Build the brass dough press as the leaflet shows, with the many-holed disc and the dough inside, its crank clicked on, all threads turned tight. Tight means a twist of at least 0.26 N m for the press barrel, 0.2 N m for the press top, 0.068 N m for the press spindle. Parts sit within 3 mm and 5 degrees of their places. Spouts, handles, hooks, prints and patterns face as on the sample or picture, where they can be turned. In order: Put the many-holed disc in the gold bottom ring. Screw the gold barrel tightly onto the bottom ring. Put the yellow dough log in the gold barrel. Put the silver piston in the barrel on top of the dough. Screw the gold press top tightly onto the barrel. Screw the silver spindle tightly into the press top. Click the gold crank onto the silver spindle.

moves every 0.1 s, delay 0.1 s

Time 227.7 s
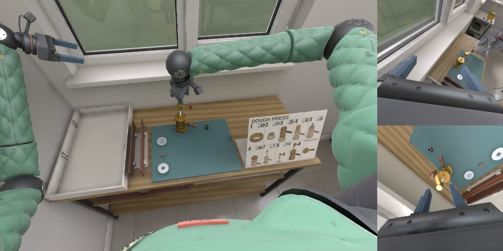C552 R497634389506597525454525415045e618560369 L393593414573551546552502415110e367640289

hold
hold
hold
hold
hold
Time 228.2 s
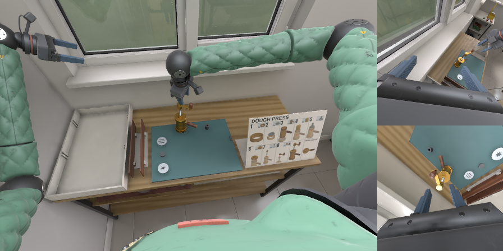C552 R497634389506597525454525415045e618560369 L393593414573551546552502415110e367640289

done
